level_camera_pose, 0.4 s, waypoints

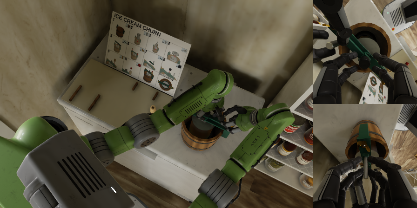R 284 1100 454, -45 84 30, -55 0 -83, 12, tips 18 -14 147, 18 14 147, -18 14 147, -18 -14 147. L 209 1118 494, 0 100 0, -95 0 -32, 34, tips 18 25 146, 18 -25 147, -18 -25 146, -18 25 146. Base. Camera 1370, 0 90 43, 100 0 0
R571775364455584530445500417012t500500500i500500500m500500500r500500500 L552780373500600500405500468034t500500500i500500500m500500500r500500500 B500500500

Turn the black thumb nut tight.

Rt500499500r500499500 L550779374499600501465500406033
